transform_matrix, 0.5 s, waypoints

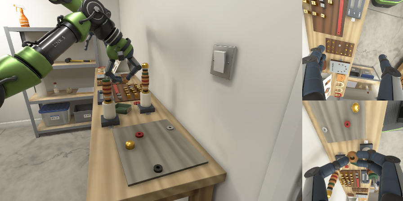R 539 4 223, 11 13 -99, -99 13 -9, 15, tips 0 -16 129, 12 16 130, -12 15 130. L 533 707 297, 0 0 -100, -100 0 0, 126, tips 0 75 145, 12 -74 147, -12 -74 147. Base. Camera 385 -601 383, 37 86 -36, 92 -40 0
right matrix: -0.118 -0.987 0.109 0.539 -0.983 0.131 0.129 0.004 -0.141 -0.092 -0.986 0.223; gripper: 0.015; thumb: 0.000 -0.016 0.129; index: 0.012 0.016 0.130; middle: -0.012 0.015 0.130
left matrix: 0.000 -1.000 -0.003 0.533 -1.000 0.000 -0.003 0.707 0.003 0.003 -1.000 0.297; gripper: 0.126; thumb: 0.000 0.075 0.145; index: 0.012 -0.074 0.147; middle: -0.012 -0.074 0.147
base: 0.000 0.000 0.000

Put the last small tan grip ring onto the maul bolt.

right matrix: -0.088 -0.991 0.097 0.495 -0.986 0.100 0.133 0.110 -0.141 -0.084 -0.986 0.261; gripper: 0.000; thumb: 0.000 -0.006 0.123; index: 0.012 0.009 0.127; middle: -0.012 0.008 0.126
left matrix: 0.000 -1.000 -0.002 0.533 -1.000 0.000 -0.002 0.707 0.002 0.002 -1.000 0.297
